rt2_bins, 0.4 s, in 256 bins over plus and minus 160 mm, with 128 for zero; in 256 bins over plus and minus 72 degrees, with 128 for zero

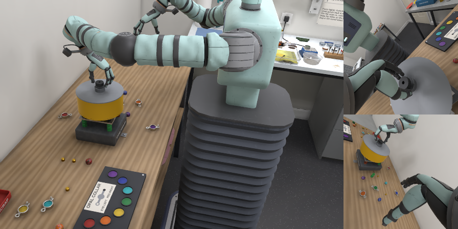R 398 -238 301, 0 0 -100, 87 50 0, 81, tips 13 -10 103, 18 89 104, 3 90 105. L 496 95 231, 11 -1 -99, 99 1 11, 37, tips 12 -14 105, 18 -64 106, 3 -64 105. Base. Camera 99 1081 822, 10 -82 -57, -98 -17 7

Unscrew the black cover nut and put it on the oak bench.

0 128 128 128 128 128 128 0 128 128 128 128 128 128 128 128 128 128 128 128 128 128 42 164 128 124 128 128 133 128 128 132 128 128 128 128
